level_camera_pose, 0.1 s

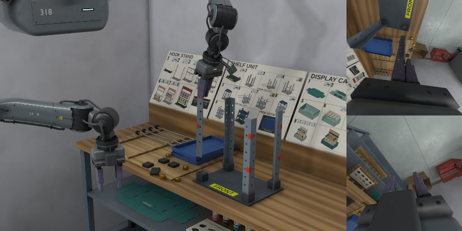R -204 616 1321, 2 100 -3, -93 0 -37, 48. L 104 399 1623, -20 95 22, -75 0 -66, 7. Base. Camera 754, 0 28 96, 100 1 0
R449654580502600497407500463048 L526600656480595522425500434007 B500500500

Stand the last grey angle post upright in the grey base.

L526600656480595522425500434000
